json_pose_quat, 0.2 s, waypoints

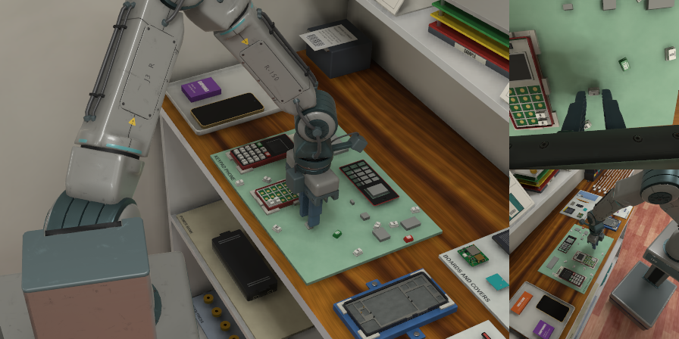R 291 -376 37, 0 0 -100, -96 -26 0, 20. Base. Camera -818 -54 1094, 76 -15 -64, -19 -98 0
{"arm": {"position": [0.291, -0.376, 0.037], "rotation": [0.000, 0.795, -0.606, 0.000], "gripper": 0.020}, "base": [0.000, 0.000, 0.000]}

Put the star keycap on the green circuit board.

{"arm": {"position": [0.290, -0.376, 0.028]}, "base": [0.000, 0.000, -0.001]}
